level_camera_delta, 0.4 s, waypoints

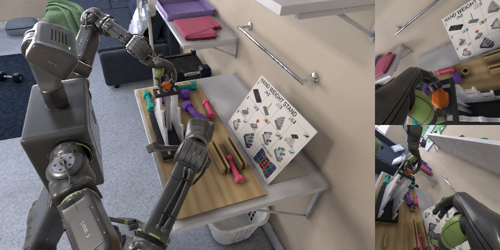R 23 594 612, 8 88 46, 15 -47 87, 35, tips 15 22 124, 24 72 125, 6 72 125, -10 40 66, -21 39 60. L -94 640 997, 0 100 -1, -77 0 -63, 44, tips 15 -17 124, 24 -76 125, 6 -76 125, -10 -41 66, -22 -39 59. Base. Camera 953, 0 66 75, 100 1 0

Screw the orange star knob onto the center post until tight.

R500500499500500500501t500500500i500500500m500500500l500500500 L502500499500414500475t500491500i500509500m500508500r500500500l500500500 B500500500
